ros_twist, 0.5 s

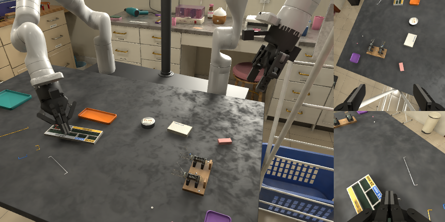R 672 -15 58, 28 55 -79, 89 -46 -1, 0. L 454 515 242, 30 -27 -92, -91 -37 -19, 85. Camera 1084 545 536, -75 -35 -56, -43 90 1

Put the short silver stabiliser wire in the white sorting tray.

right_twist: {linear: {x: -0.032, y: -0.029, z: 0.004}, angular: {x: 0.15, y: -0.06, z: -0.72}}
right_gripper: {position: 0.000}
left_twist: {linear: {x: 0.000, y: 0.000, z: 0.000}, angular: {x: 0.00, y: 0.00, z: 0.00}}
left_gripper: {position: 0.085}
